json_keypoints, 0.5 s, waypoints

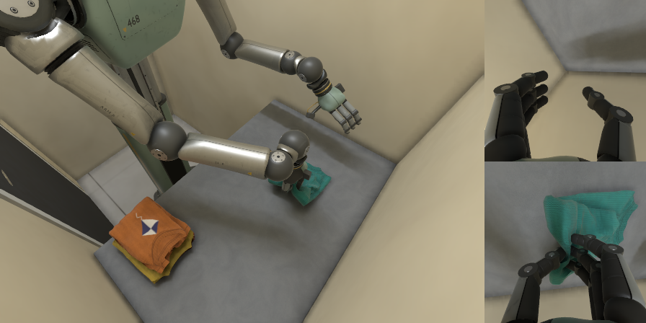R 571 2 96, 8 12 -99, 8 99 13, 0, tips 0 -7 144, 23 17 145, 0 11 150, -23 3 145. L 646 274 186, 71 6 -70, -56 66 -51, 56, tips 0 38 145, 23 -36 147, 0 -36 146, -23 -36 146. Base. Camera 632 -407 785, -30 49 -82, 86 51 -2
{"right": {"points": [561.4, -12.7, 214.2, 570.4, -7.9, 94.2, 572.0, 12.2, 96.8], "thumb": [0.0, -7.2, 144.4], "index": [23.0, 17.0, 145.0], "middle": [0.0, 10.9, 149.7], "ring": [-23.0, 3.1, 145.0]}, "left": {"points": [561.0, 266.9, 269.8, 625.4, 299.1, 166.6, 667.5, 249.3, 205.1], "thumb": [0.0, 37.5, 145.1], "index": [23.0, -35.5, 146.7], "middle": [0.0, -35.9, 146.5], "ring": [-23.0, -36.1, 146.1]}, "base": [0.0, 0.0, 0.000]}

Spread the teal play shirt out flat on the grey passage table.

{"right": {"points": [560.9, -5.3, 226.6, 571.6, -0.6, 106.7, 573.2, 19.2, 109.3], "thumb": [0.0, 7.9, 137.4], "index": [23.0, 16.0, 145.1], "middle": [0.0, -7.5, 142.5], "ring": [-23.0, 0.2, 143.9]}, "left": {"points": [561.0, 266.7, 269.9, 625.4, 298.9, 166.6, 667.5, 249.0, 205.2], "thumb": [0.0, 37.4, 145.2], "index": [23.0, -35.3, 146.7], "middle": [0.0, -35.9, 146.8]}, "base": [0.0, 0.1, 0.000]}
